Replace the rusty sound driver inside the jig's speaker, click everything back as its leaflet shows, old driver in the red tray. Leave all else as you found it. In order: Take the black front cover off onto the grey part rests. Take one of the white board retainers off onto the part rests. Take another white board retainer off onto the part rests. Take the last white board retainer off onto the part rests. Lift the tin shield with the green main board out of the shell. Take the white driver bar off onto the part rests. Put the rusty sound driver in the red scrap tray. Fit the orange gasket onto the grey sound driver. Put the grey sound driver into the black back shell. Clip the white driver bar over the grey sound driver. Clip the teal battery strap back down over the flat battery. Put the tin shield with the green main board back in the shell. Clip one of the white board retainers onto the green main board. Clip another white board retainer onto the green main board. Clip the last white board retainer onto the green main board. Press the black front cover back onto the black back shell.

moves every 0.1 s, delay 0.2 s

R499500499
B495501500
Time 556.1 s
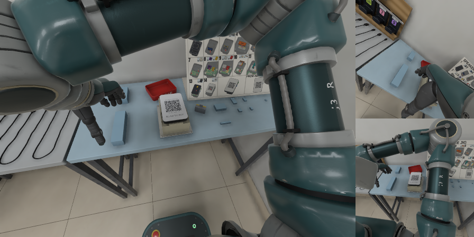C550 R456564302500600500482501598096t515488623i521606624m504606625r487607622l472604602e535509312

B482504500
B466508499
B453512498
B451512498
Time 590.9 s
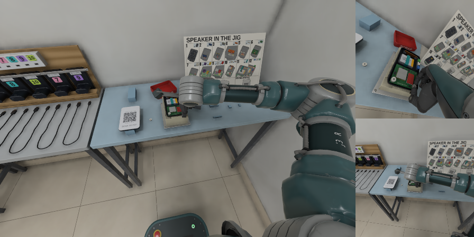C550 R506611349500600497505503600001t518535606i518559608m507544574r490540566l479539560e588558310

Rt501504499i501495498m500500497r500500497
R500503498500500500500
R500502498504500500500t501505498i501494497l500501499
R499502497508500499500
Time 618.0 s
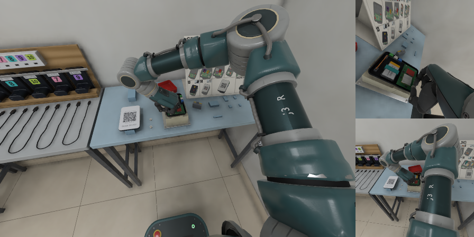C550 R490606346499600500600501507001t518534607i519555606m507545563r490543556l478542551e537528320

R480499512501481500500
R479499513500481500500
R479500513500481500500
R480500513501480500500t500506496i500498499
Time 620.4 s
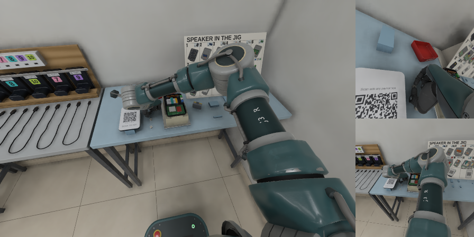C550 R466627363500600500534500594001t518535606i519557607m507545563r490543556l478542551e533545324

R499501499
hold
hold
hold
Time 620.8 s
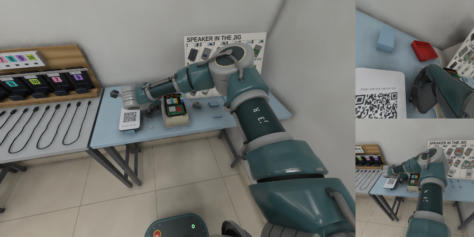C550 R466627363500600500535500594001t518535606i519557607m507545563r490543556l478542551e533545324

Rt500502499i500498499
Rt500500501i500499500
Rt500499500i500501500
Rt500498500i500502500
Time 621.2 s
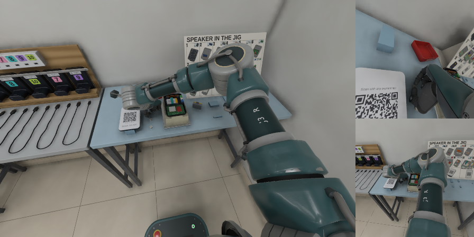C550 R466628363500600500535500594001t517535605i518557608m507545563r490543556l478542551e533545324

Rt500497501i500503500
Rt500496501i499503500
R500500499t500497500i499504500m500500502r500499501l500499501
Rm500499506r500499502
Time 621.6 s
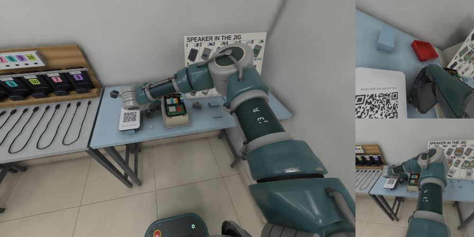C550 R466628363500600500535500594004t517533606i518559608m507545563r490543556l478542551e533545324

Rt500499500m500498507r500498506l500499504
Ri500501500m500499507r500500504l501499504
R499494499i500501500r500500504
R499485499r500500502
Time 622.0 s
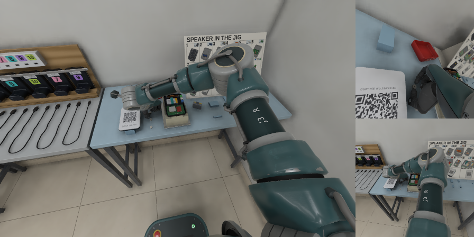C550 R466628363500600500535500594007t517531606i518563608m507543569r490541559l478540553e533545324

R499470499500498500500t500494501i499506500m500500502r500498503l500500502
R500456498500495500500t499490502i498510500r500499503e511474496
R506450496501490500500i499509500m499500502r500499503e520468494
R515453493501486500500t499495500l500500502
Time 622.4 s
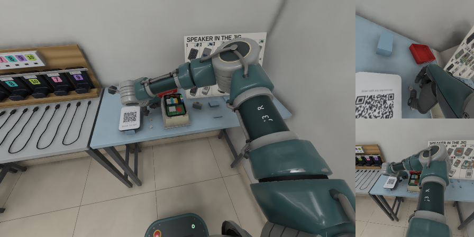C550 R466620362500600500533500594012t517528607i517566608m507543572r490540563l478540556e534543324

R530466490501482500500
R545480487501481499500m500500501r500500501
R553491484501481499500t500500499l501500501e569492484
R554495482501482500500e569495478
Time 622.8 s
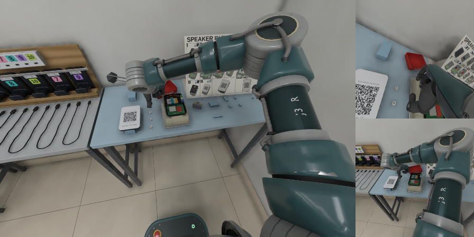C550 R474604360500600502513498599023t516521607i517573608m506543574r490540565l478540558e547531321

R544499485501485500500e557501479
R529506489500490500500l500499501
R513509494
hold
